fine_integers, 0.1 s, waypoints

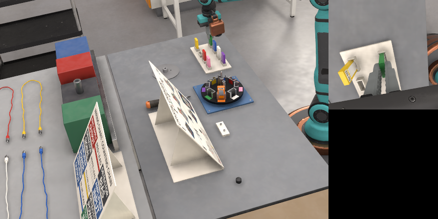R 593 -288 929, 0 0 -100, -96 -28 0, 9. Camera 632 1678 2041, 10 -78 -62, -99 -3 -12
59288,-28771,92916,25095,-18872,-7,882

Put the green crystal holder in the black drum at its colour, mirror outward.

59271,-28792,93766,25109,-18882,36,0
